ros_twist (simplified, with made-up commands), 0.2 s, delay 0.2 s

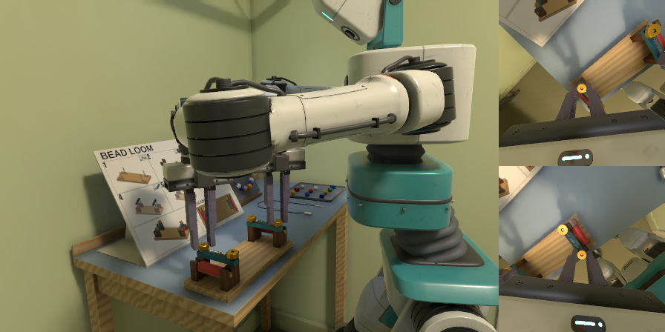R 300 38 90, 0 0 -100, -88 -48 0, 23. L 426 198 89, 0 0 -100, -76 -65 0, 24. Base. Camera 165 774 358, 26 -95 -18, -97 -26 -4

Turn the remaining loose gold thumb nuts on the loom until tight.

right_twist: {linear: {x: 0.001, y: 0.000, z: 0.003}, angular: {x: 0.00, y: 0.00, z: 0.00}}
right_gripper: {position: 0.033}
left_twist: {linear: {x: 0.000, y: 0.000, z: 0.000}, angular: {x: 0.00, y: 0.00, z: 0.00}}
left_gripper: {position: 0.039}
cmd_vel: {linear: {x: 0.000, y: 0.000}, angular: {z: 0.00}}
